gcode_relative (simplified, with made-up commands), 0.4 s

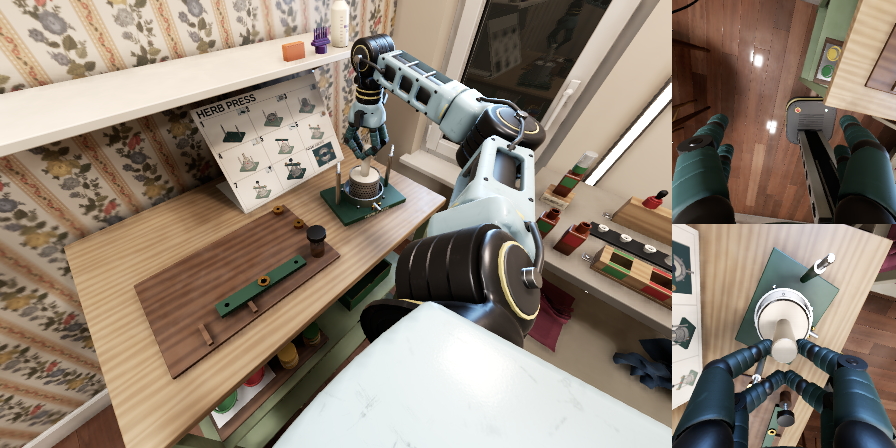R 377 -612 180, 0 0 -100, -100 -4 0, 19, tips 19 -17 130, 19 18 130, -19 6 127, -19 -5 127. L 387 239 246, 0 0 -100, 0 -100 0, 112, tips 19 66 131, 19 -66 131, -19 -66 131, -19 66 131. Base. Head -56 47. Camera 98 -68 549, 38 -57 -73, -83 -56 0

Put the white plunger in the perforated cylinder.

T1 G91 G1 X-0.5 Y-1.0 Z-34.4 A0.0 B0.0 C0.0 S4.6
T1 M100 (thumb) 0.0 -0.2 0.9
T1 M100 (index) 0.0 0.0 -1.0
